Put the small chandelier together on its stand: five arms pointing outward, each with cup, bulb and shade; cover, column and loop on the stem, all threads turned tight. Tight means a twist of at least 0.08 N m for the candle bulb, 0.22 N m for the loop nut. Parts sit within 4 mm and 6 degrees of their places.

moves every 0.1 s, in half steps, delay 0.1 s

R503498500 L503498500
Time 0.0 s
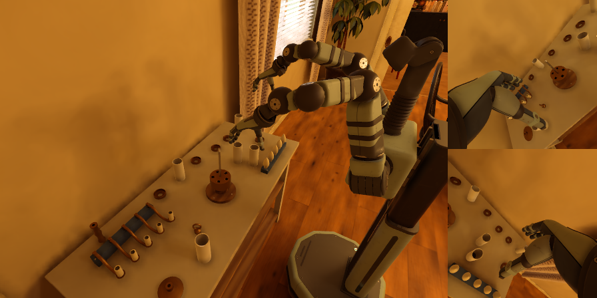C536 R541609498500600500416500555081t513490603i518589604m503590605r489590602e627576485 L516611404500600501584500445081t513510603i518411604m503411605r489410602e595567408

R503494500 L503494500
R504484499e498486501 L503484500e498486501
R506470501e501468504 L504468499e497468502
R506456501e498458501 L506454501e498458501
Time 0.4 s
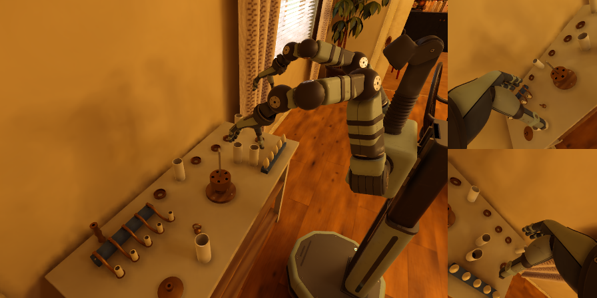C536 R541606498500600500416500555081t513490603i518589604m503590605r489590602e627575485 L516608404500600501584500445081t513510603i518411604m503411605r489410602e595565408

R504446502e494460492 L506446501e499456496
R503446500e493462490 L503446500e498456497
R502452499e494460495 L502450499e496458498
R503458500e496460501 L503456500e498458501
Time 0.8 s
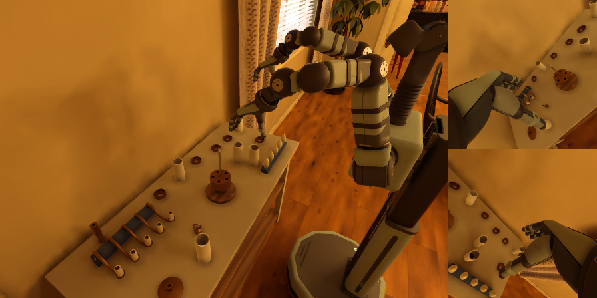C536 R541595498500600500416500555081t513490603i518589604m503590605r489590602e626566484 L517597404500600501584500445081t513510603i518411604m503411605r489410602e595556407

R504458502e497460502 L504458502e498458501
R506456501e498460501 L504456502e498458501
R506456501e497460500 L504454502e497458500
R504458499e498460501 L504456499e497460502
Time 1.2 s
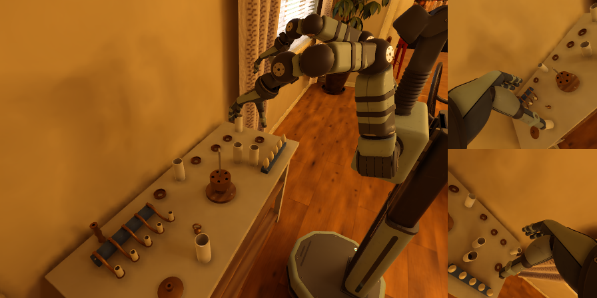C536 R541586498500600500416500555081t513490603i518589604m503590605r489590602e626556484 L516588404500600501584500445081t513510603i518411604m503411605r489410602e595547407

R503462500e499460506 L504462499e496460505
R503474500e501462512 L503474500e496464508
R504488502
hold
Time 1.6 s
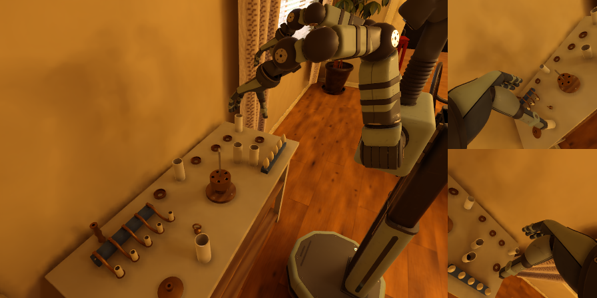C536 R541579498500600500416500555081t513490603i518589604m503590605r489590602e627547485 L516581404500600501584500445081t513510603i518411604m503411605r489410602e595538408

hold
hold
L504496499
hold
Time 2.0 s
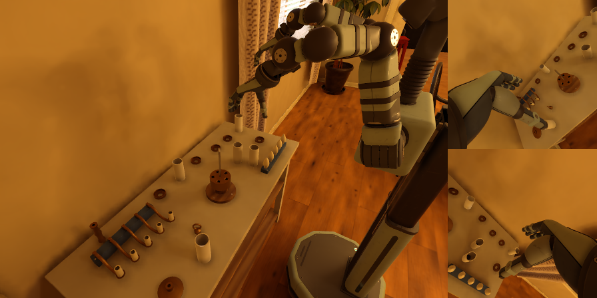C536 R541580498500600500416500555081t513490603i518589604m503590605r489590602e627547485 L516582404500600501584500445081t513510603i518411604m503411605r489410602e595538408

Lr500501500
Li501500500m501500500r500517501
Li502500500r501544490
Lm502500500r502552464
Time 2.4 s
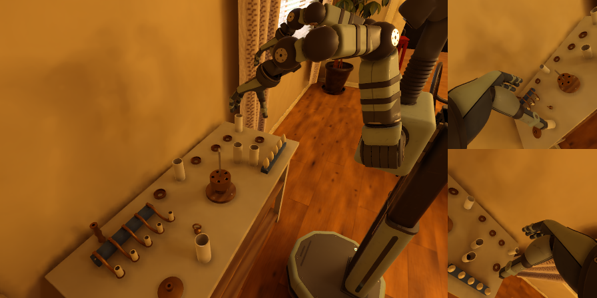C536 R541579498500600500416500555081t513490603i518589604m503590605r489590602e627547485 L516582404500600501584500445081t513510603i518411604m504411605r490422603e595538408

Lr502535457
hold
hold
Lr500501495
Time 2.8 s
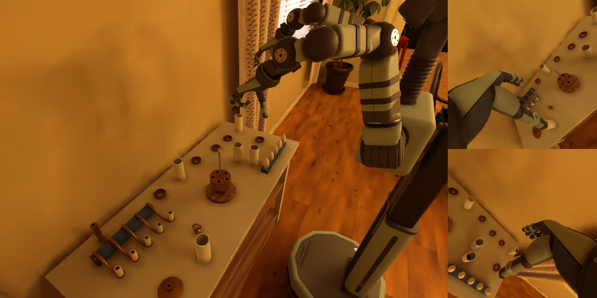C536 R541579498500600500416500555081t513490603i518589604m503590605r489590602e627547485 L516582404500600501584500445081t513511603i520411604m505411605r492467560e595538408

Lr500500496
Rr500499500
Ri501500500m501500500r500483501
Ri502500500r501456489
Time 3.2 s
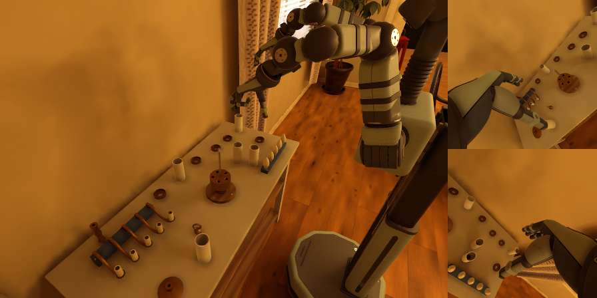C536 R541579498500600500416500555081t513490603i518589604m503590605r489589602e627547485 L516582404500600501584500445081t513511603i520411604m506411605r492467556e595538408

Rm502500500r502448464
Rr502466456
Rr501489467
hold
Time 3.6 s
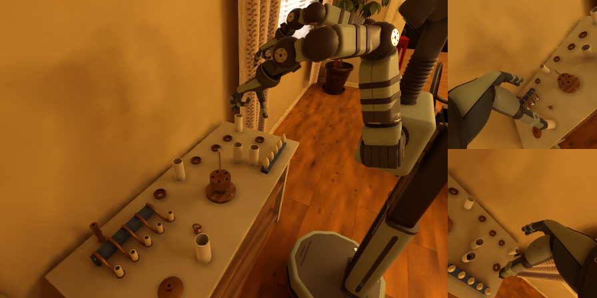C536 R541579498500600500416500555081t513490603i520589604m505590605r491534564e627547485 L516582404500600501584500445081t513511603i520411604m506411605r492467556e595538408

Rr500500495
hold
B500504494
B501511483
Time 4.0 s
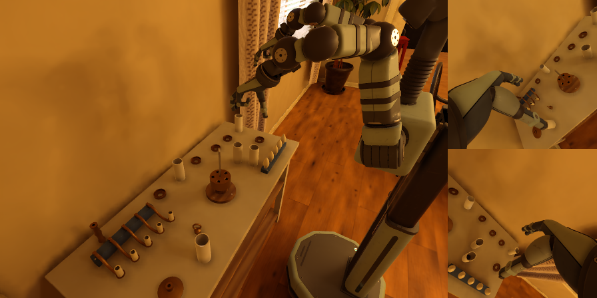C536 R541579498500600500416500555081t513489603i520589604m505590605r491534556e627547485 L516582404500600501584500445081t513511603i520411604m506411605r492467556e595538408

B503519470
B504527459
B505533449
B506539440
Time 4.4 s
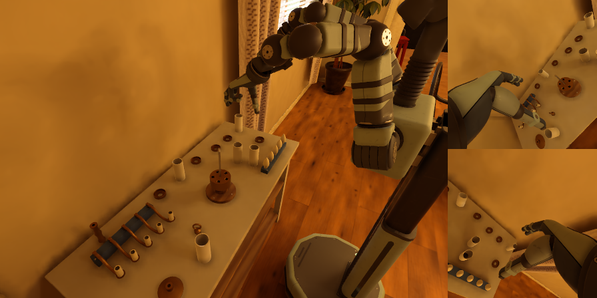C536 R544579503500600500422500563081t513489603i520589604m505590605r491534555e627547482 L510581412500600500578500437081t513511603i520411604m506411605r492467556e589538408

B507544433
B507547427
B508549424
B509550421
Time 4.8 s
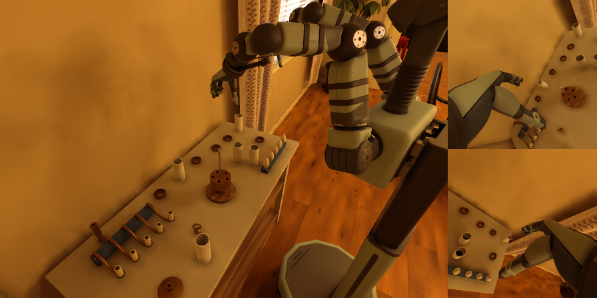C536 R549579509500600500436500577081t513489603i520589604m505590605r491534555e627547473 L497582427500600501563500423081t513511603i520411604m506411605r492467556e575538407

B509551421
B509549423
B508546428
B507542434
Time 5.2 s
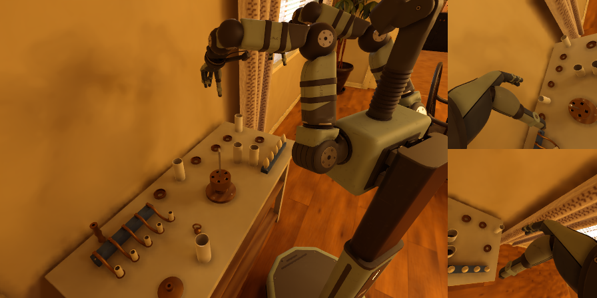C536 R556579516500600500456500590081t513489603i520589604m505590605r491534555e624547463 L487582448501600500544500410081t513511603i520411604m506411605r492467556e559538411

B506538441
B505532450
B503525461
B502518472
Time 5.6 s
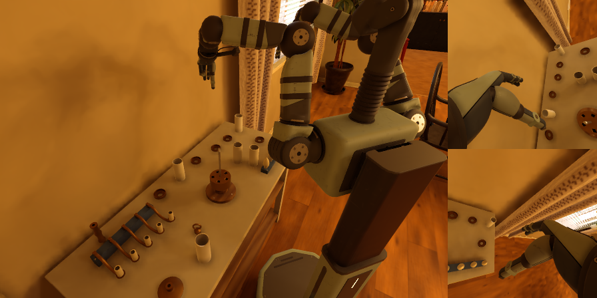C536 R563579521500600500471500596081t513489603i520589604m505590605r491534555e621547456 L484582465501600500528500404081t513511603i520411604m506411605r492467556e548538417

B501510485
hold
hold
hold
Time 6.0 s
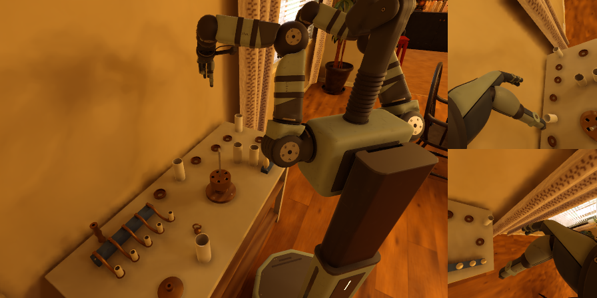C536 R565579521500600500475500597081t513489603i520589604m505590605r491534555e620547454 L483582468501600500525500403081t513511603i520411604m506411605r492467556e544538419

hold
hold
hold
hold
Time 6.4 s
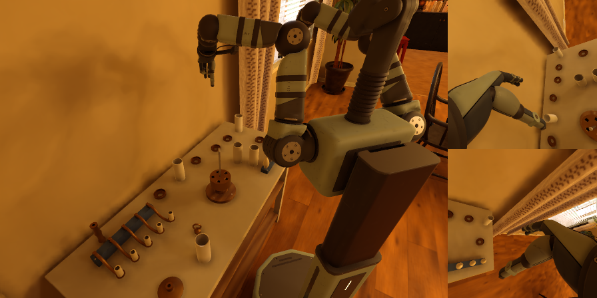C536 R565579521500600500475500597081t513489603i520589604m505590605r491534555e620547454 L484582468501600500525500403081t513511603i520411604m506411605r492467556e544538419

hold
hold
L497506492500494500500t500497501i500506501m500503500
L485518484500488500500t500494501i500509501m500507500e501500502
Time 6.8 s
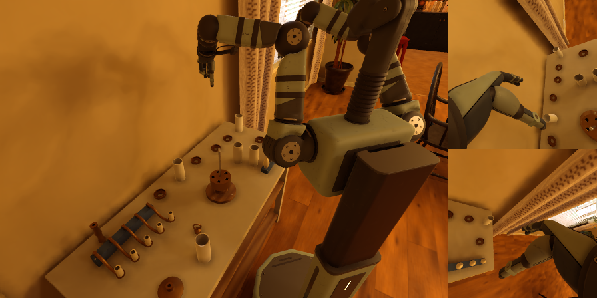C536 R565579521500600500475500597081t513489603i520589604m505590605r491534555e620547454 L483582468501600500525500403081t513511603i520411604m506411605r492467556e544538419

L468534471500480500500t500491501i500511501m500509500
L456548461501472502500t500490500i500510500m500510500
L440564450500462503500t500489500i500510500m500511500
L431574441498454501500t500489500i500511500m500511500
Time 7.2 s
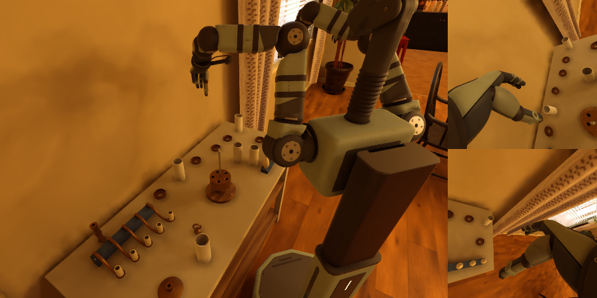C536 R565579521500600500475500597081t513489603i520589604m505590605r491534555e620547454 L475590462501600501542501409063t513499604i520425606m505422605r492467556e545538420

L427580439498452501500t500489500i500511500m500511500
L426582438500450500500t500489500i500511500m500511500
L425580436501450502500t500489500i500505500m500511500
L424580435500450503500t500492500i500505500m500505500
